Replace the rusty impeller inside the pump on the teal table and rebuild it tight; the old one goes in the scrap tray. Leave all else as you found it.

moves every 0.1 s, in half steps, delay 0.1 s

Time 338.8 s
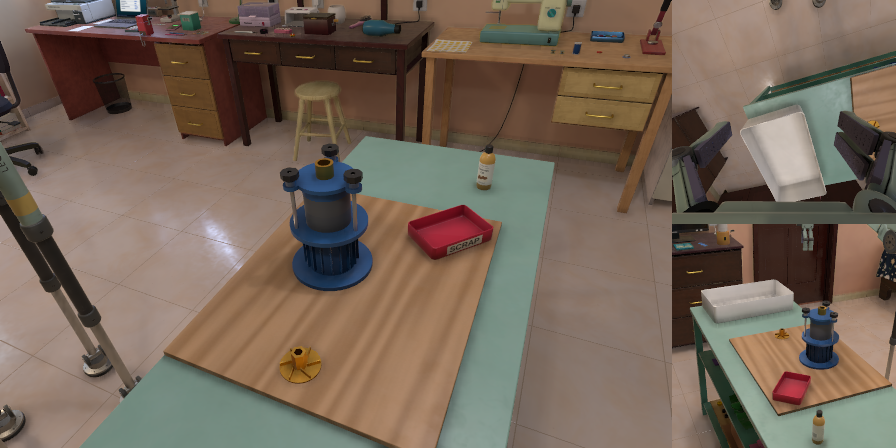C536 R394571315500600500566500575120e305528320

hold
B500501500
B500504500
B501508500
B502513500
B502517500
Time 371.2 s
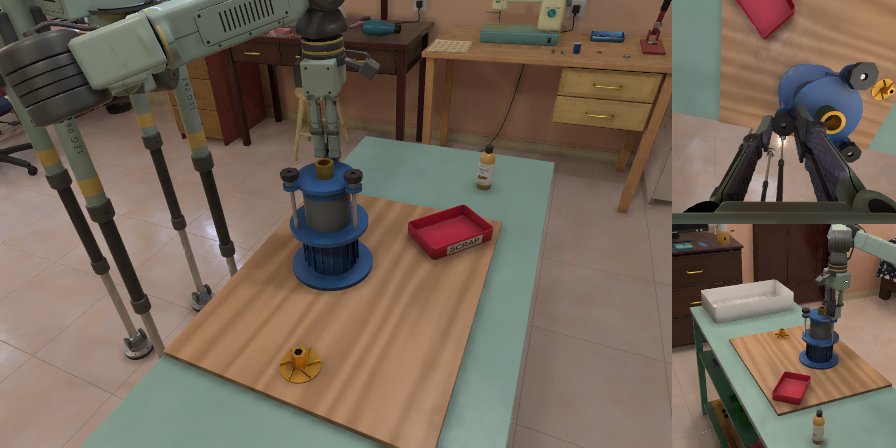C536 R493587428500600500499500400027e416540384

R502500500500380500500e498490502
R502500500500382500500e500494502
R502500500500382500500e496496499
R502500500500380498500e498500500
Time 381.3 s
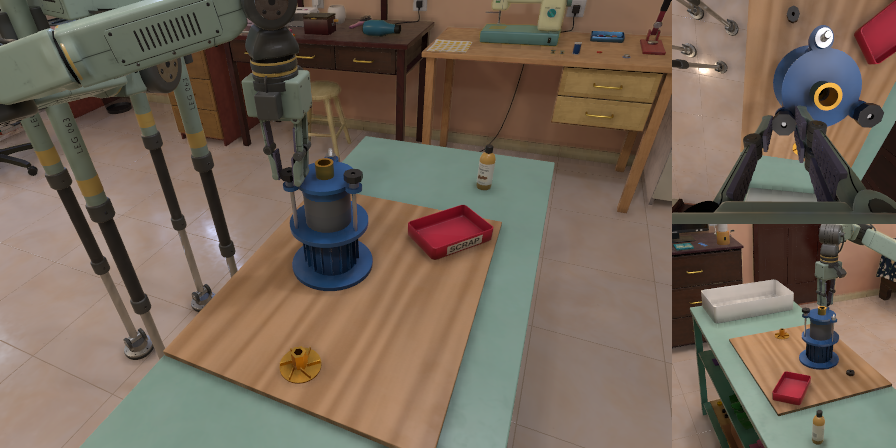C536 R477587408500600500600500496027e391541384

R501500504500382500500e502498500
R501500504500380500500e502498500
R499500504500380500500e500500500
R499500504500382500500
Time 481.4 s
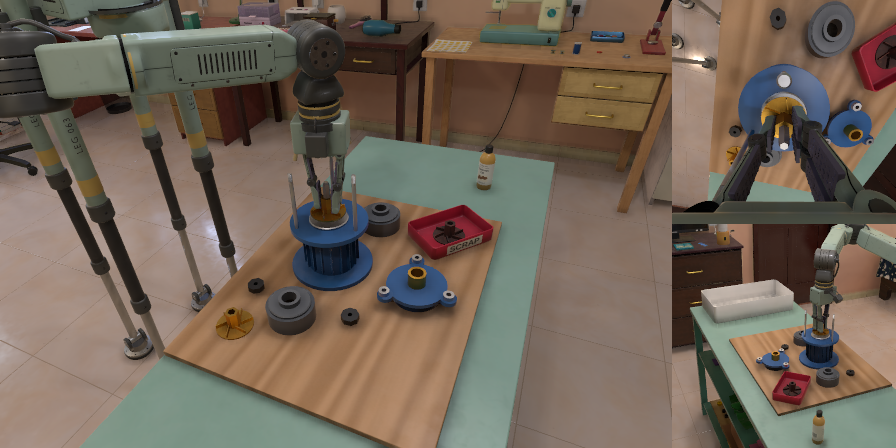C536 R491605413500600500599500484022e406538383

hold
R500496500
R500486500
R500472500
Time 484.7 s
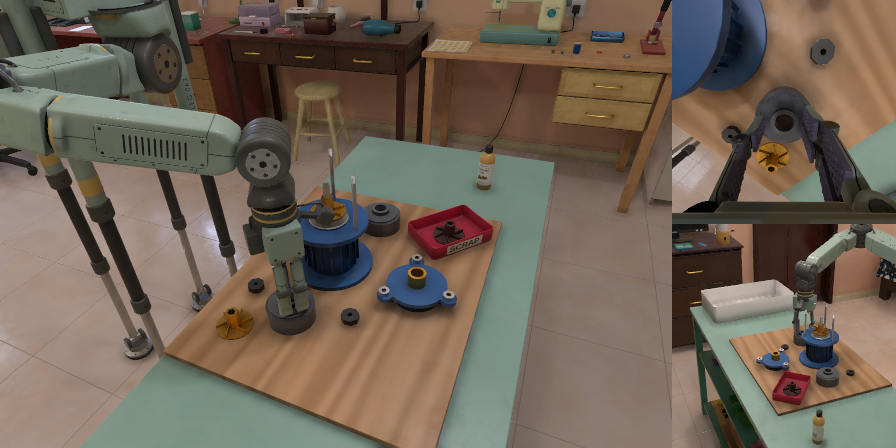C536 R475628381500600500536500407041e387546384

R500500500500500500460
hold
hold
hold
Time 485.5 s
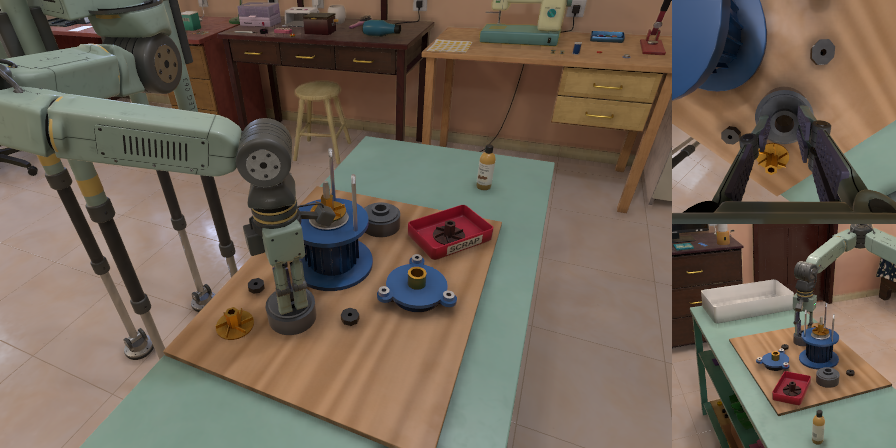C536 R475627381500600500536500407034e387546384

R500422500
R500396502
R501376504
R503370507
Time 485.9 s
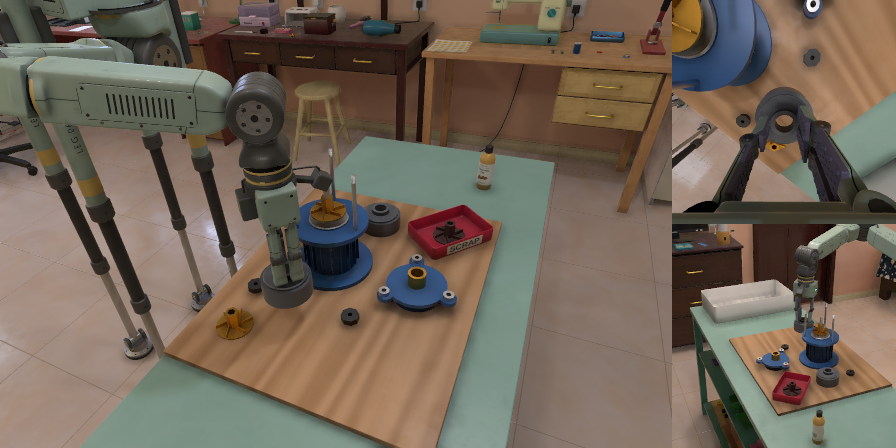C536 R475606381500600500536500407034e385535387

R508366513e505468509
R513372522e513480504
R518382535e523466508
R524396549
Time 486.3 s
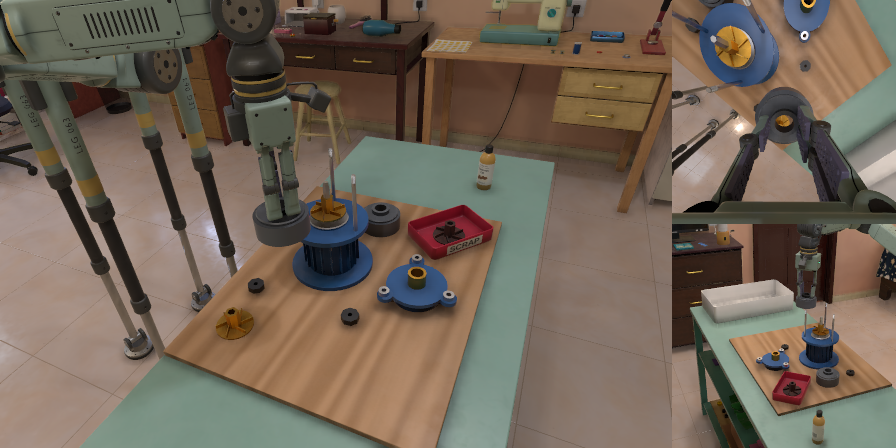C536 R476582384500600500536500407034e386530388

R534416564
R540446576e551490496
R546474591e558504491
R547502595
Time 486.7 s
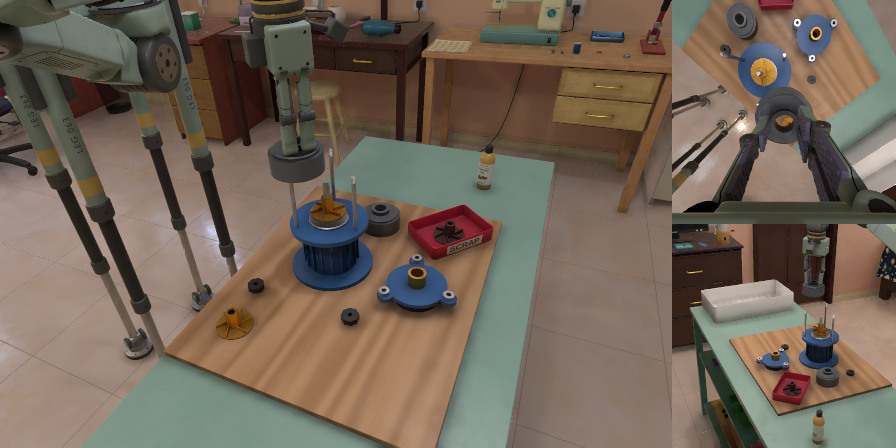C536 R485566401500600500536500407034e397523389

R540534580
R528560553
R512566524
R505558509
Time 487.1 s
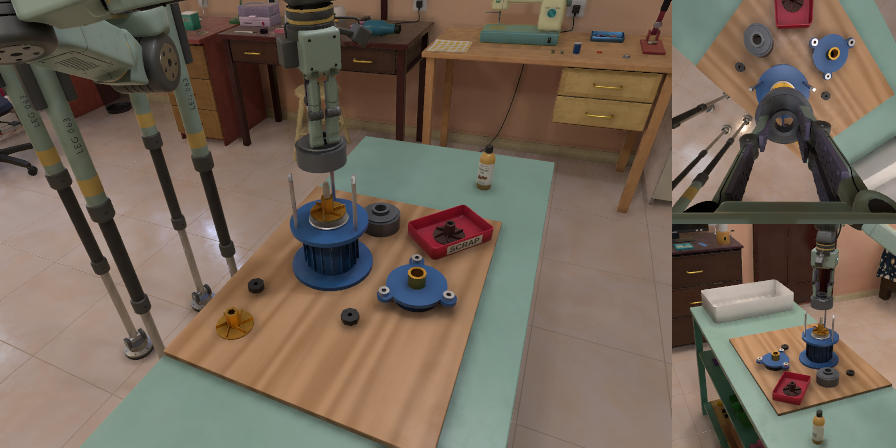C536 R491576413499600500536500407034e405524388

R500532500
hold
R500500498
R500500500
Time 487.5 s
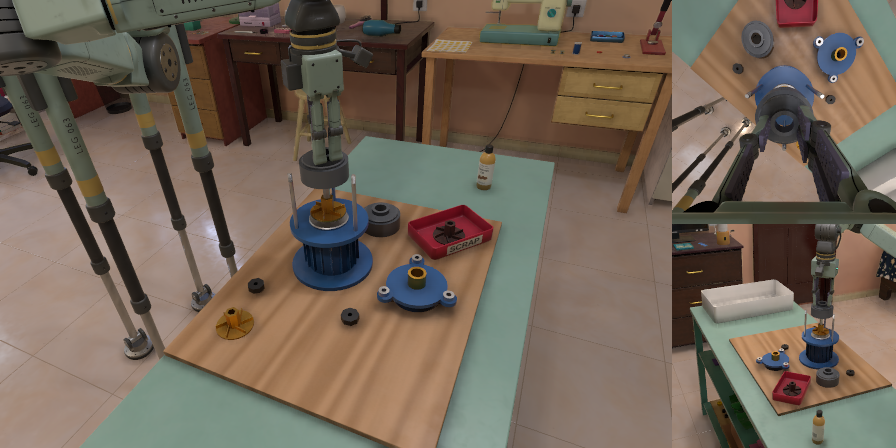C536 R491581413500600500536500407034e405526387

R500504500
R500516500
R500534498
R500546500
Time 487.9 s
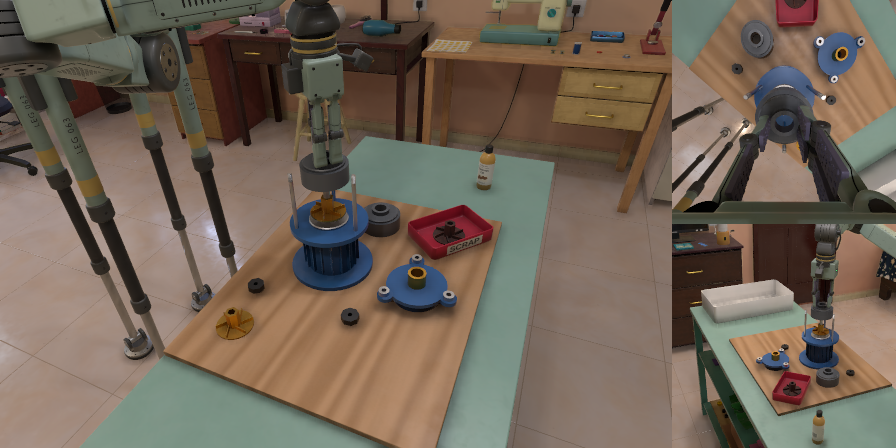C536 R491583413500600500536500407034e405527387

R500548500
R500548500
R500548500
R500548500
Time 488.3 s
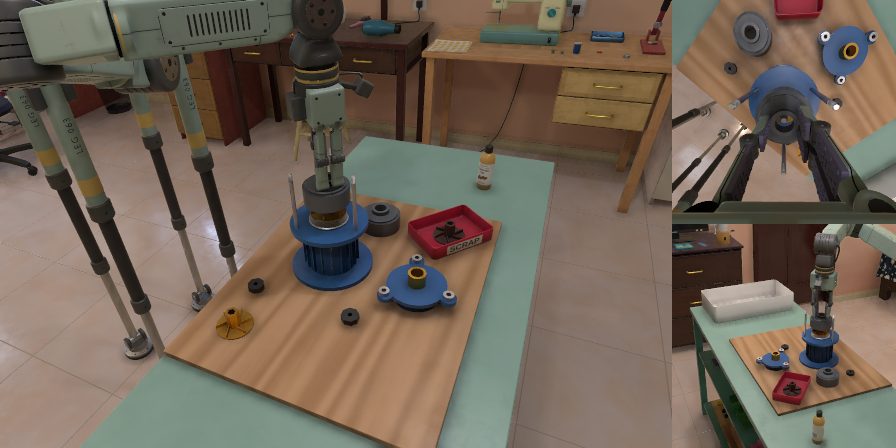C536 R491595413500600500536500407033e405532385

R500546500
R500534502
R500522500
R500512500
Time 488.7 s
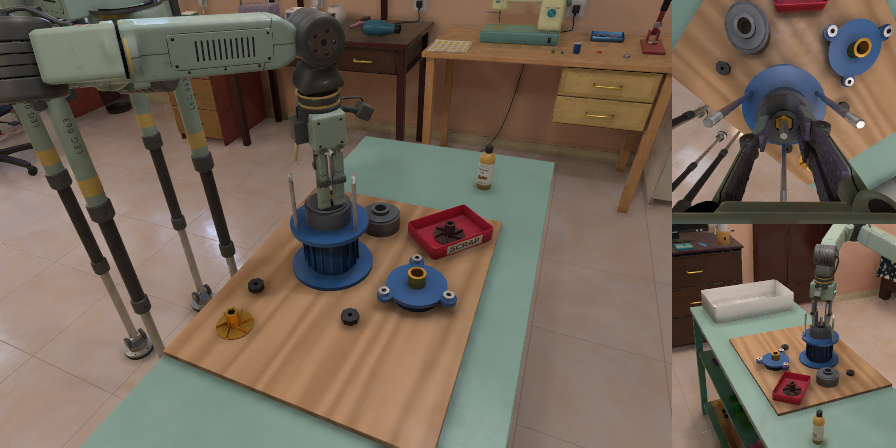C536 R491602413500600500536500407034e406535384

hold
hold
R500506500500500500514
hold
R500502500
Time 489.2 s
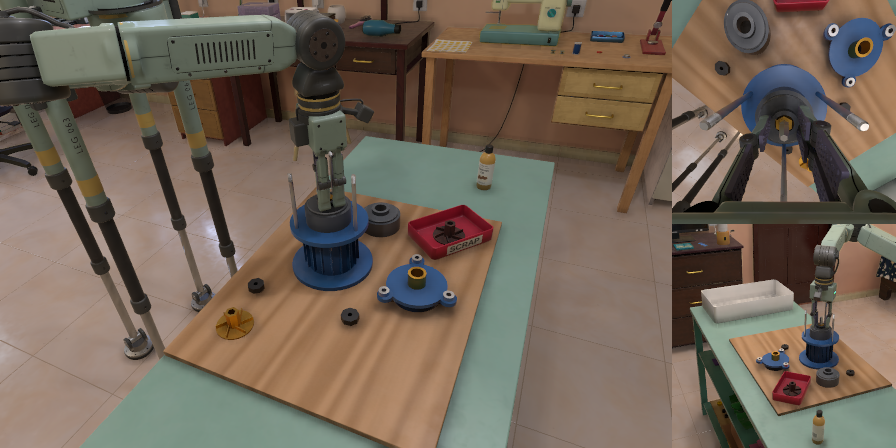C536 R491603413500600500536500407035e406536384

hold
hold
R500500500
R500494500
R500482500
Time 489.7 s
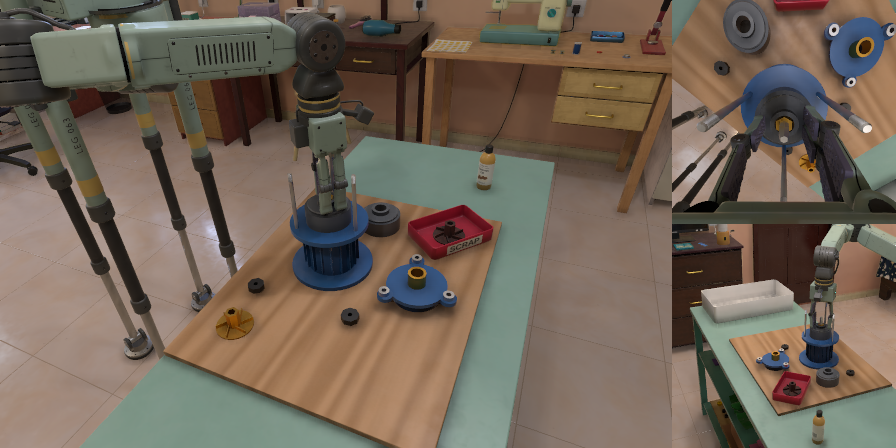C536 R491603413500600500536500407048e406536384

R500458500
R500434500
R491418492500500500484
R477414480
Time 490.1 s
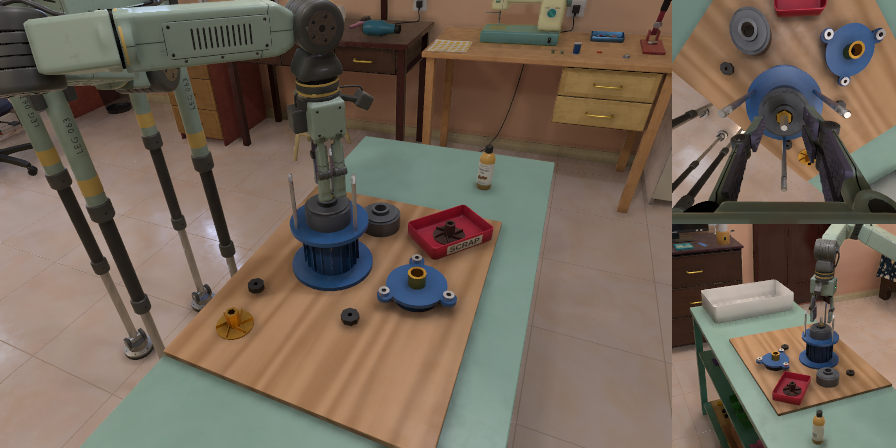C536 R491593413500600500536500407048e404530386

R454432458
R431460438
R415488423
R412508419
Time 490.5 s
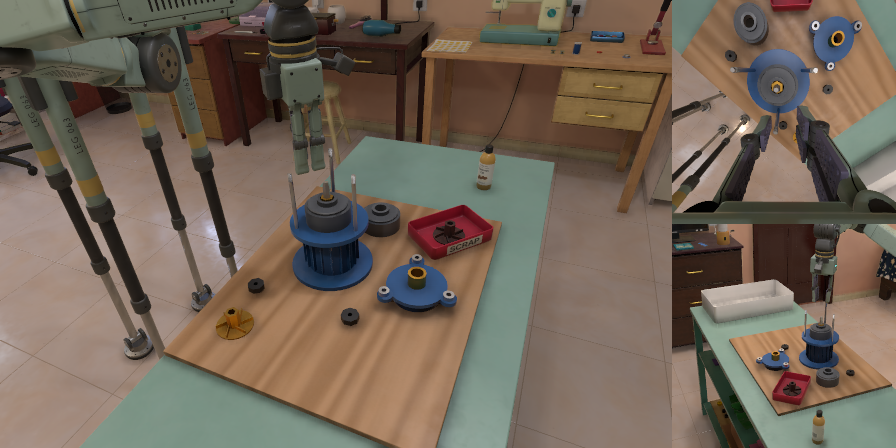C536 R482581405500600500536500407032e394528388

R414526421
R417542425
R428558435
R438572445
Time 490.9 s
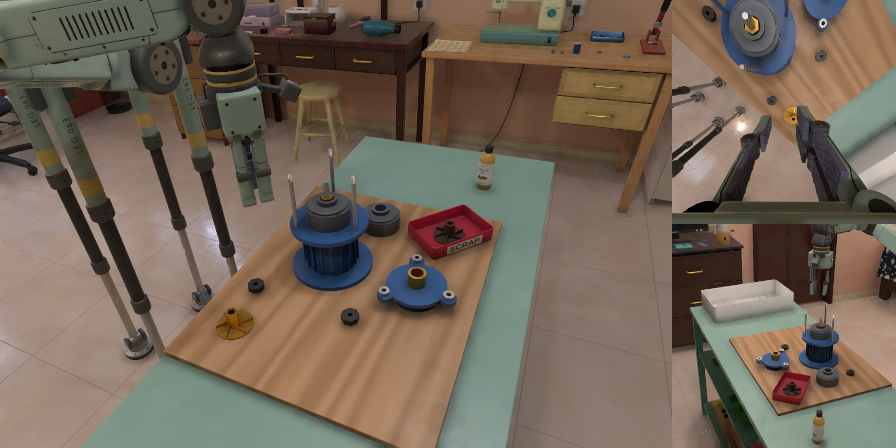C536 R464585389501600501536500407032e374535390

R451586455
R463598466
R474610475
R484612487
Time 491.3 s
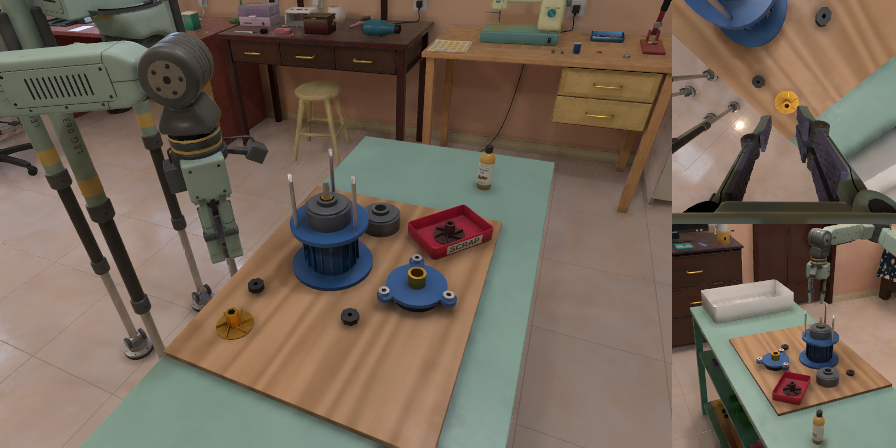C536 R453606378500600501536501407032e363548392

R491598494
R496574497
R500542500
R502518500
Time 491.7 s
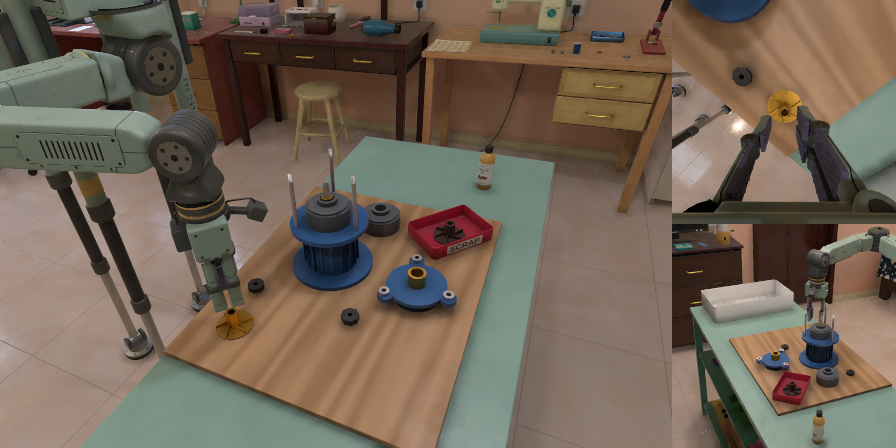C536 R451624377500600501536501407032e362556392

hold
R500500500
hold
R500512500
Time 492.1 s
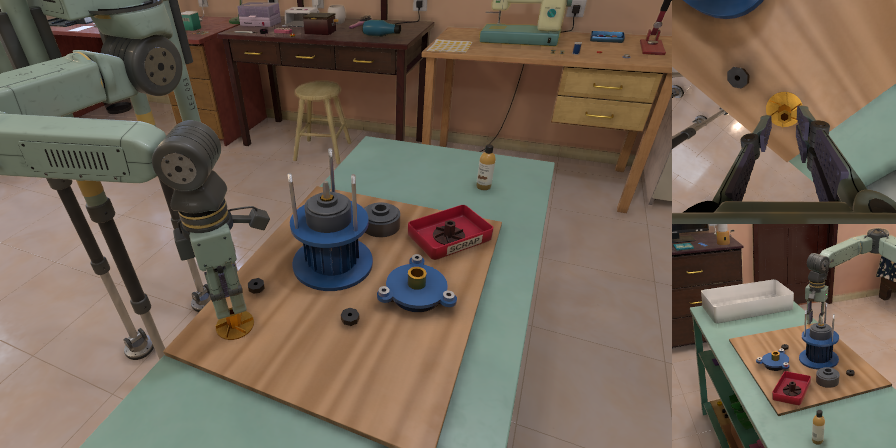C536 R451626377500600500536500407032e362556391

R500534500
R500546500
R500540500
R500524500500500500468
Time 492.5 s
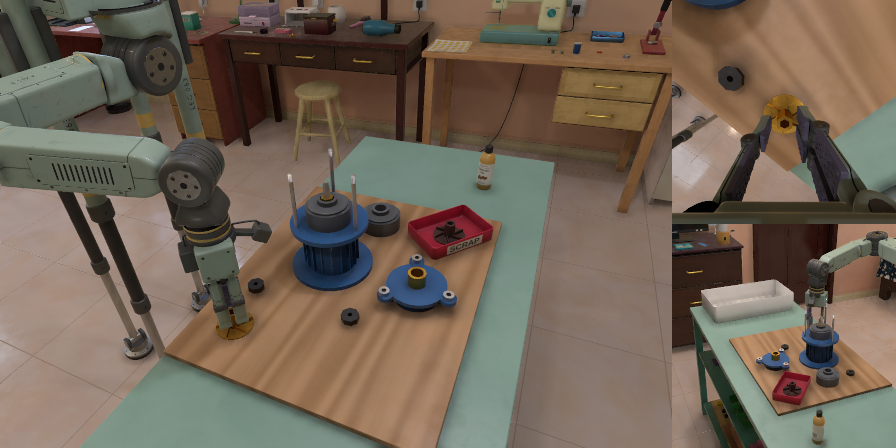C536 R451633377500600500536500407032e363560391

R500510500
hold
hold
hold
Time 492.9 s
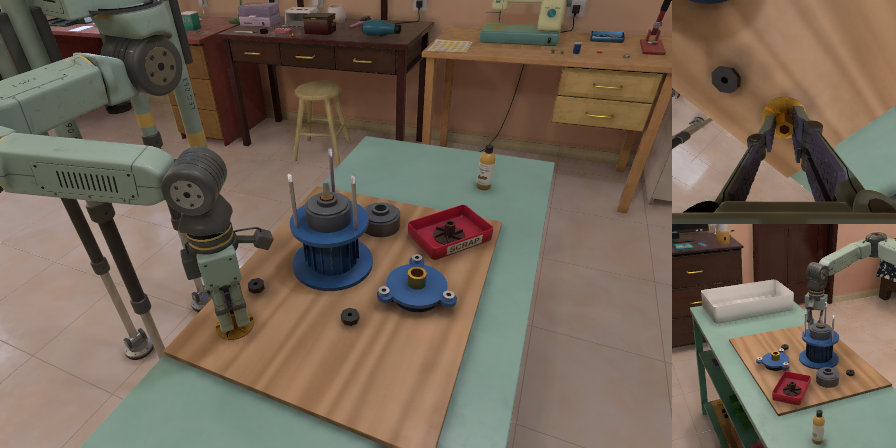C536 R451635377500600500536500407019e363560391

hold
hold
hold
hold
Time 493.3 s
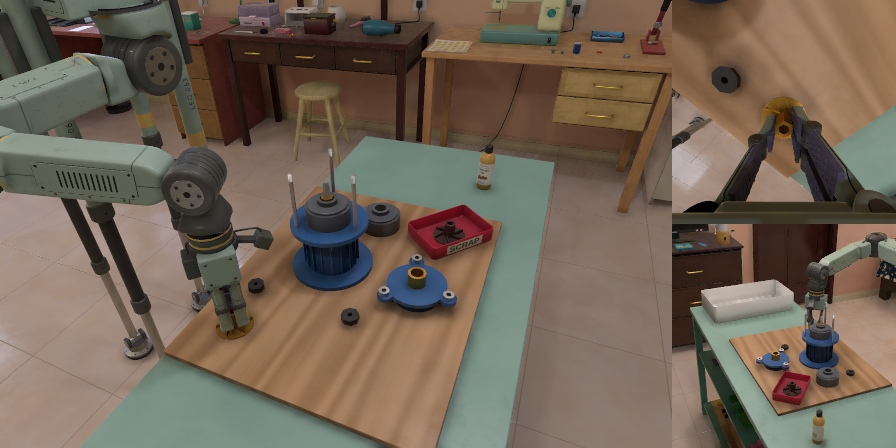C536 R451635377500600500536500407019e363560391

hold
R500490500e496502501
R500470500
R502440502
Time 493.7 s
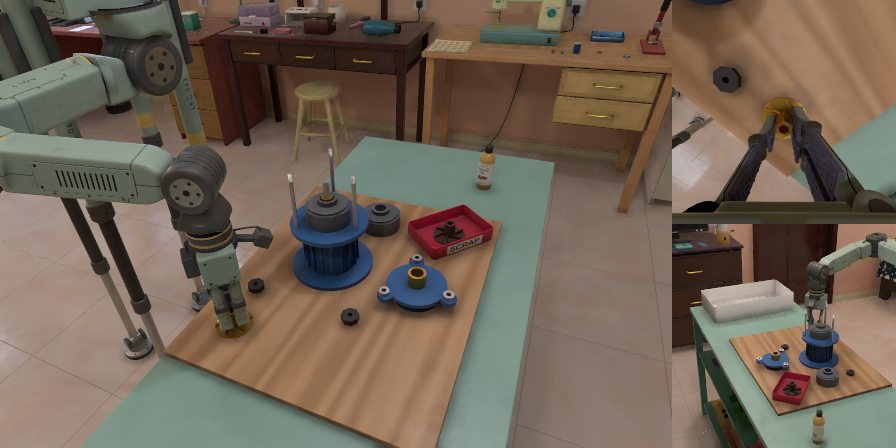C536 R451632377500600500536500407019e362560391

R504406503
R509382508
R516372515500500500500
R525374522
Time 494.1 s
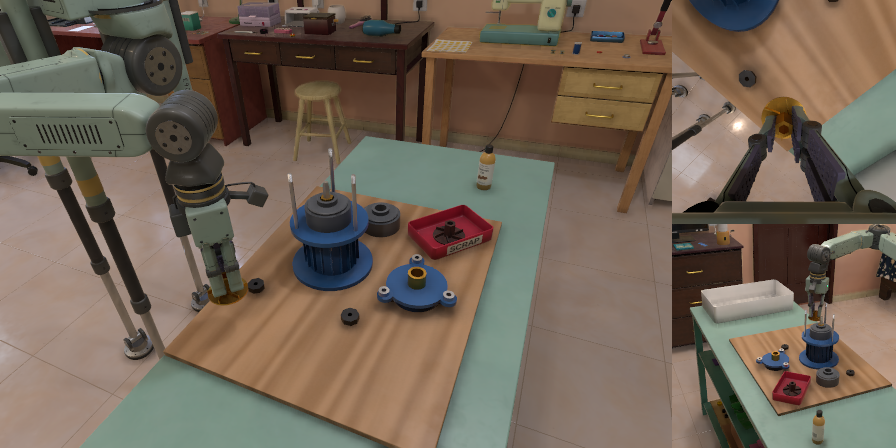C536 R453609379500600500536500407019e363548392

R536378530
R544390540
R555406550
R565424557
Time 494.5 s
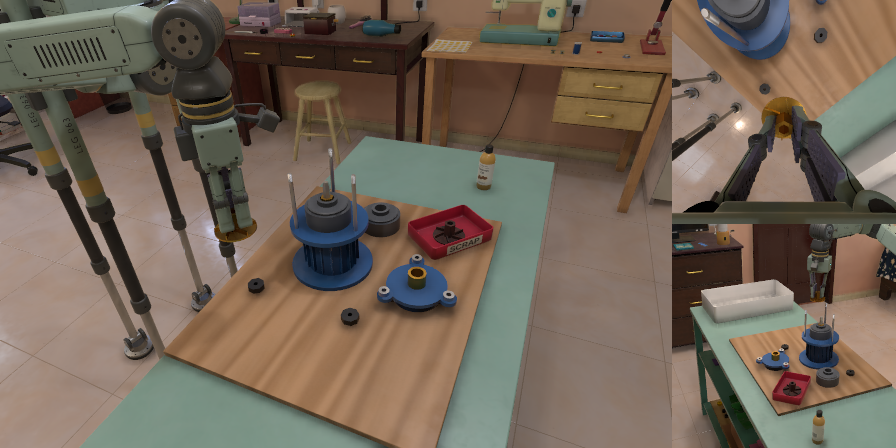C536 R461586387500600500536500407019e372535391

R574442565
R585460577
R592478584
R590500582
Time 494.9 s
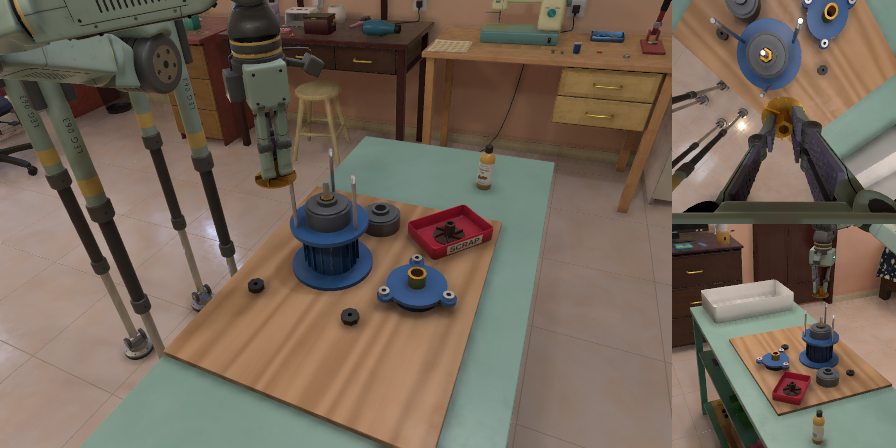C536 R479577403499600500536500407019e391526389

R576528569
R557546550
R528554525
R507544507
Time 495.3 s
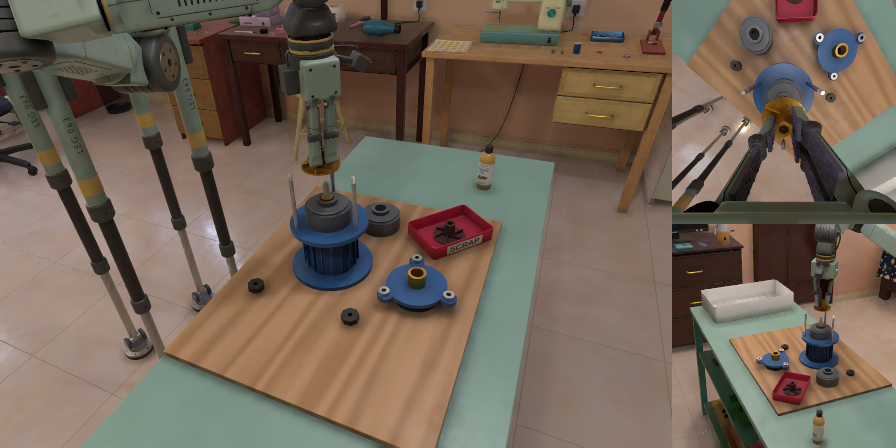C536 R491585414499600500536500407019e405527387

R500520500
R498504498
hold
hold
hold
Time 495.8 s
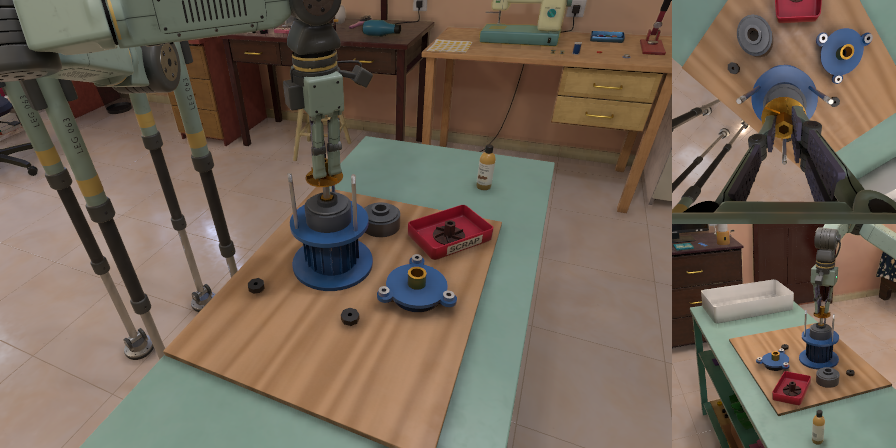C536 R491588413500600500536500407019e404528387

R502508500
R504518499
R502528500
R500532500
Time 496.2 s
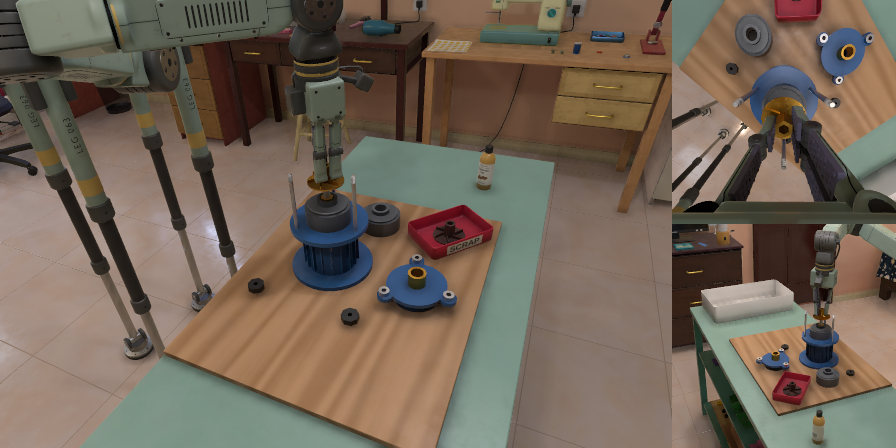C536 R491591413500600500536500407019e405530386

R500532500
R500532500
R500530500
R500524500
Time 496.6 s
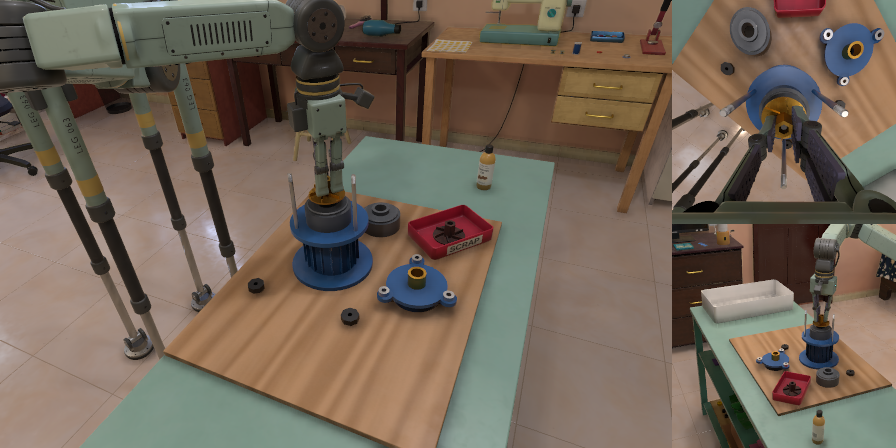C536 R491597413500600500536500407019e405532385

R500518500
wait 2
R500510500
R500504500500500500512
R500502500
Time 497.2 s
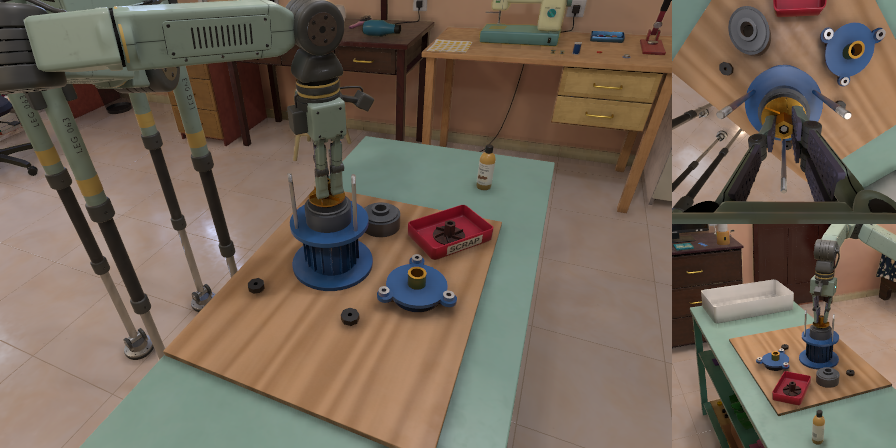C536 R491597413500600500536500407019e406532385

hold
hold
R500496500
R500484500
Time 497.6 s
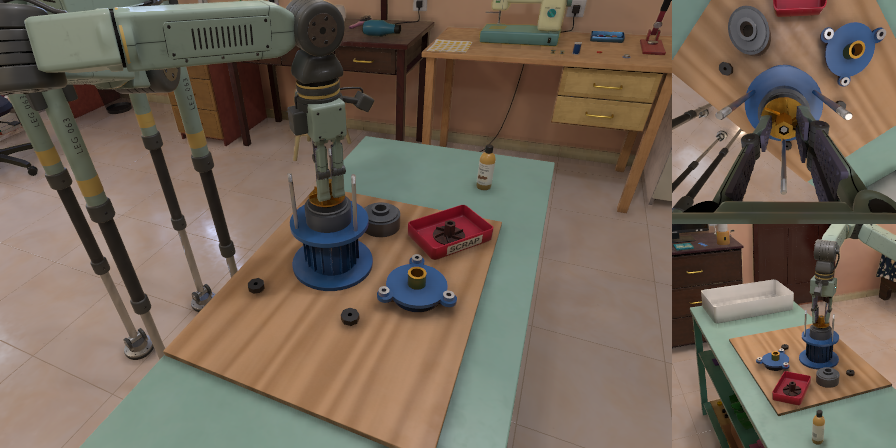C536 R491598413500600500536500407031e405532385

R500468500500502500500
R502442502500504500500
R509422508500508500517e509474510
R526426529500514500500e538496502
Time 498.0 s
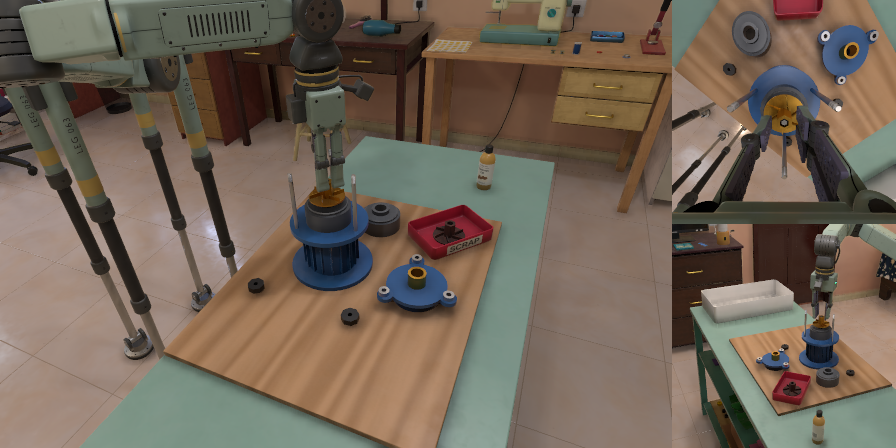C536 R492589414500600500534500406031e406528387

R546448552500518500500e566496505
R568478576500524500500e593486515
R579506588500528500500e614506519
R577540588500530500500e611528516
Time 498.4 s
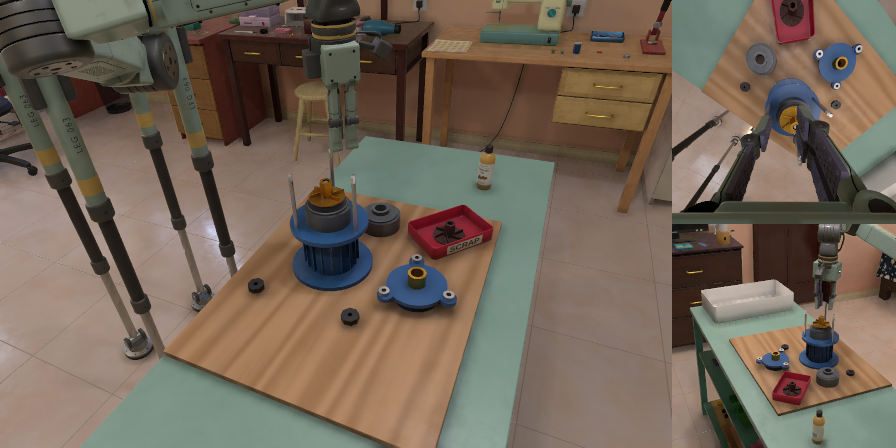C536 R502580426500600500520500402036e423527389

R568572578500532500500
R549600557500532500500
R531618535500528498500
R515626517500524498500
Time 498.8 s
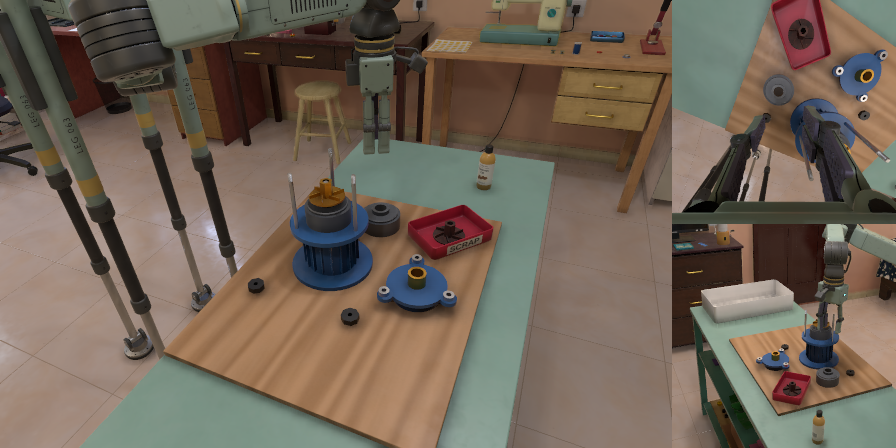C536 R515596440499600500497500400048e440535392

R507622507500522498500
R500598502500514498500
R498570500
R498536500
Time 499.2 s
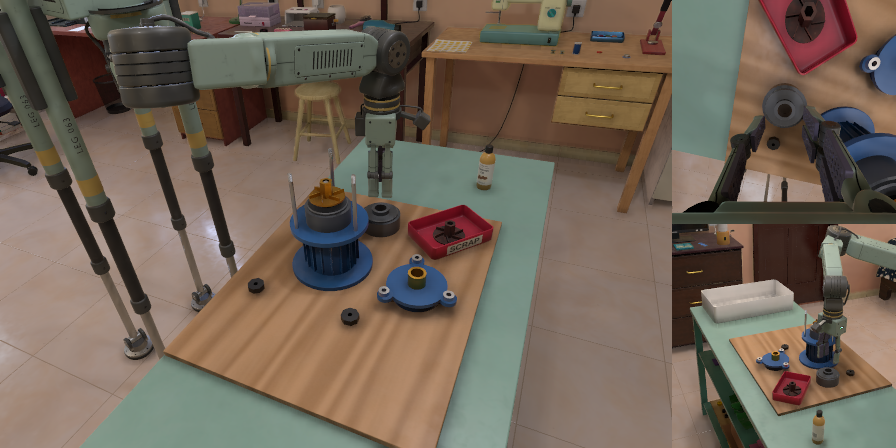C536 R516619442500600500484500401048e443543391

R500512500
hold
hold
hold
R498516500
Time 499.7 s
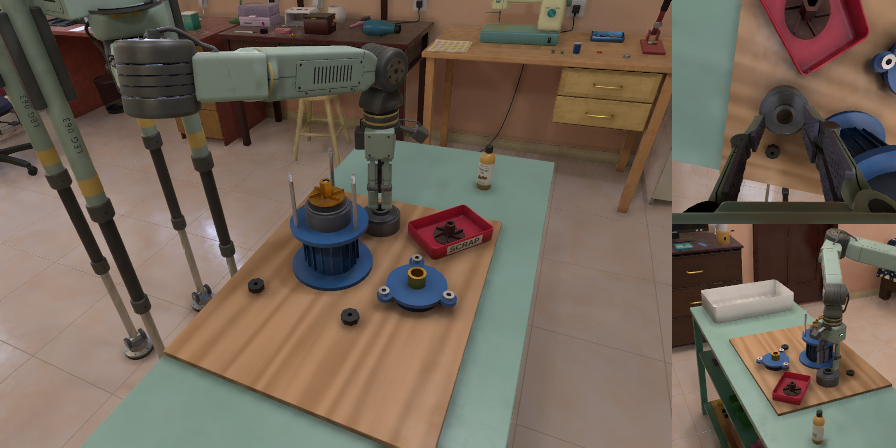C536 R516622442500600500485500401048e443544391

R498530498
R498532500
R500522500500500500460
R500512500500500500460
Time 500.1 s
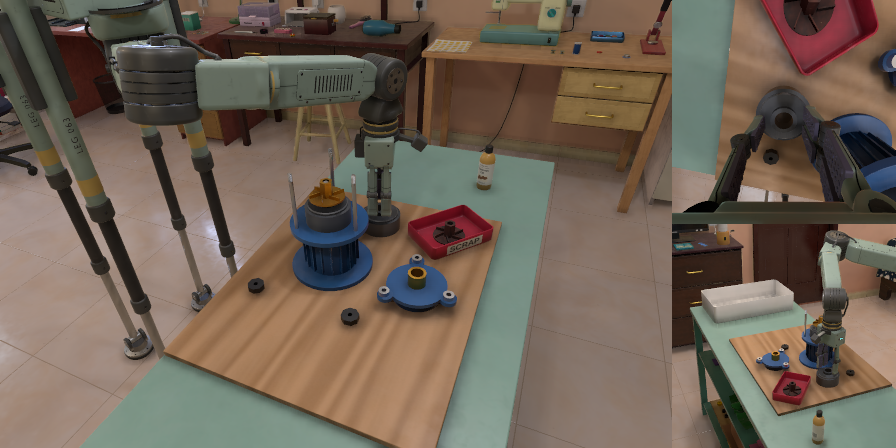C536 R516627442500600500485500401048e444547391

R500504500500500500460
R500500500500500500460
R500500500500500500464
hold
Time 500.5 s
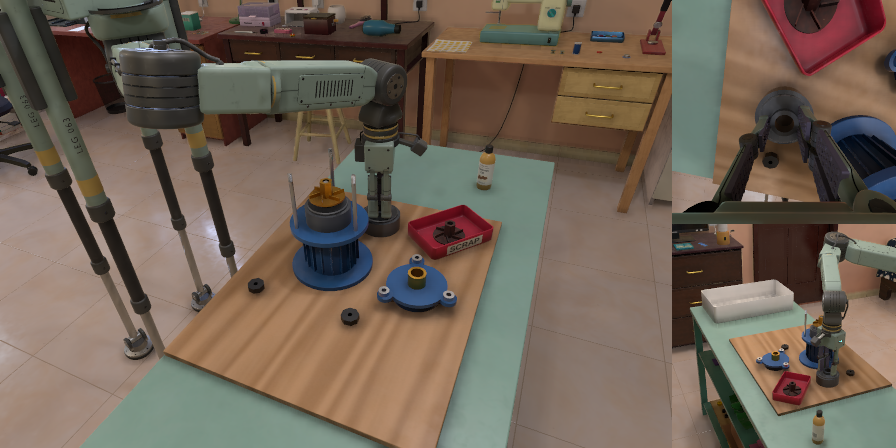C536 R516628442500600500485500401034e444547391

hold
hold
R500496500
R500480500
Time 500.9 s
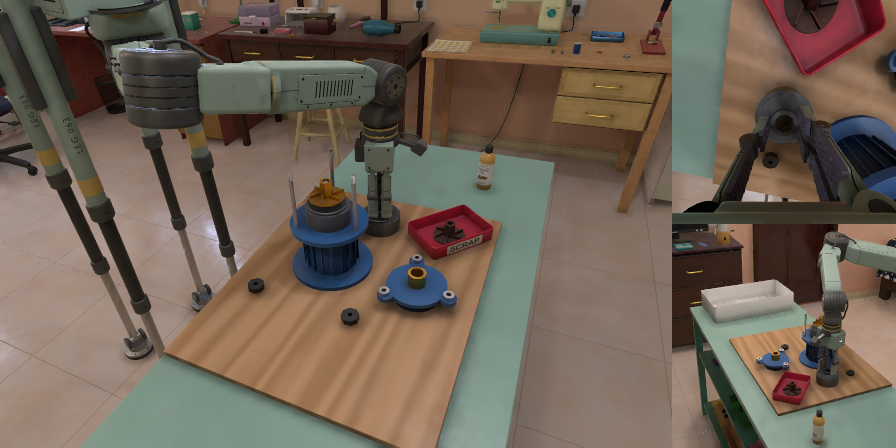C536 R516628442500600500485500401034e444547391

R500456500500498500500
R500422500500492500500
R500392500500486500500
R496374497500482500500e483450505
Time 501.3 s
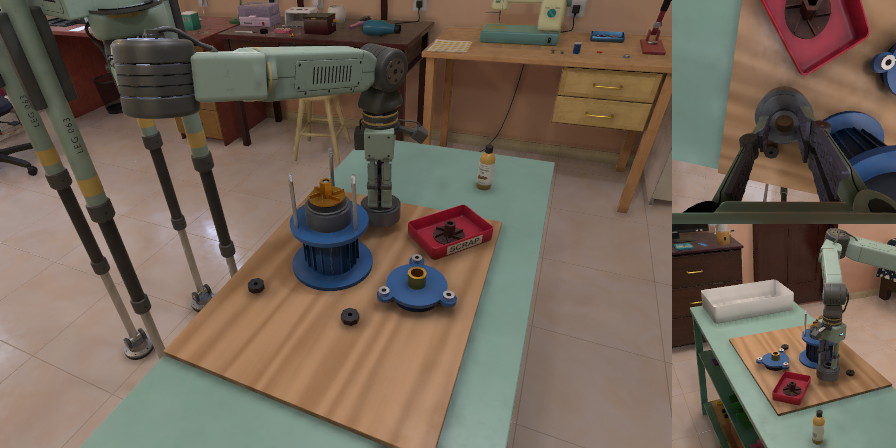C536 R516616442500600500488500401034e442540391

R493368493500478500500
R488368486500476500500
R483370479500476502500
R473380469500476502500
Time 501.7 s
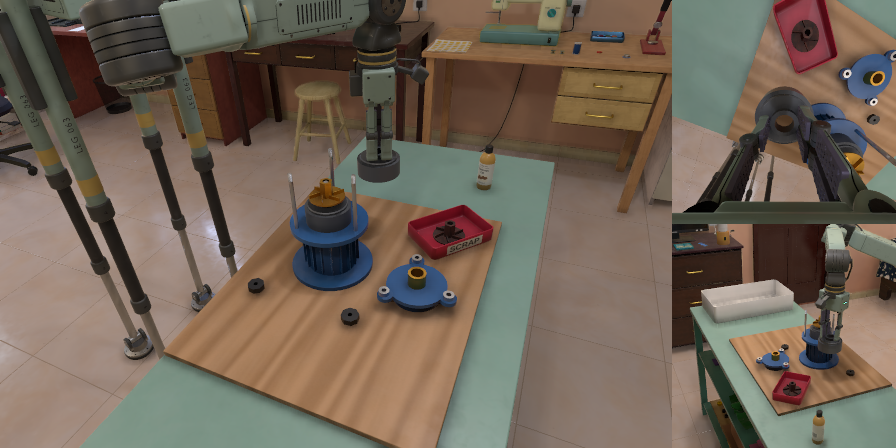C536 R515592440501600500502500400034e438532392

R464396458500476500500
R451422443500478500500
R442448434500480502500
R432476422500482502500
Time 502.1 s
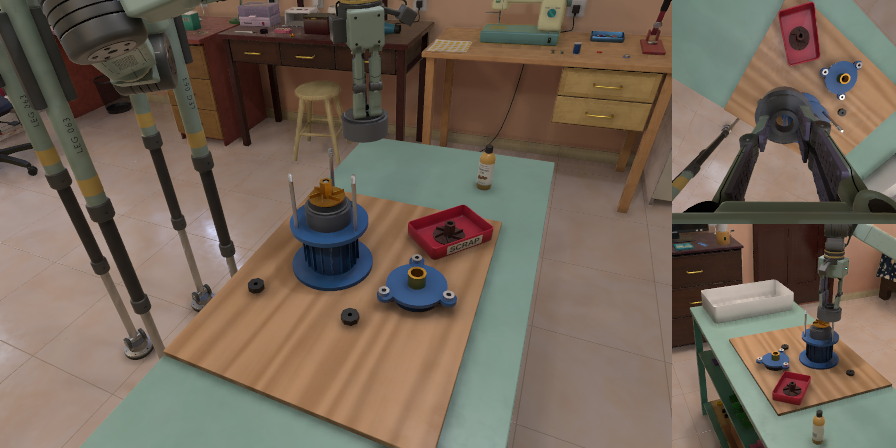C536 R507570432501600500519500402034e427524391

R428502419500482502500
R440534433500484502500
R459560453500486502500
R480568476
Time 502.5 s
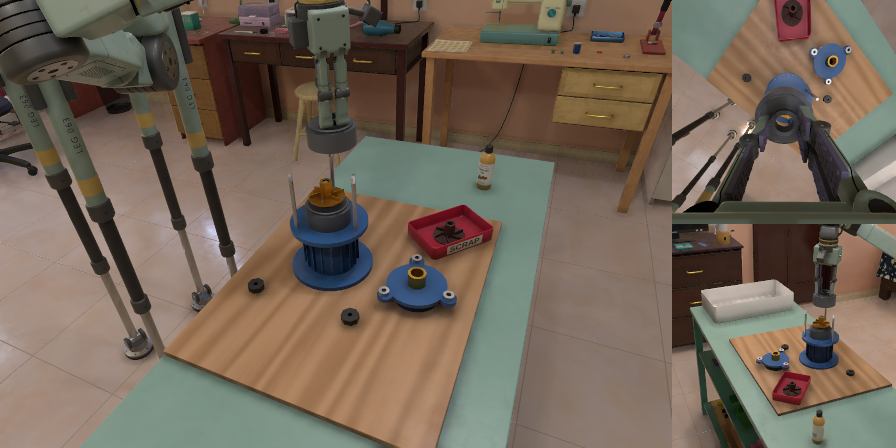C536 R493569416501600500532500405034e411529386

R493556493500496500500
R500534500
hold
hold
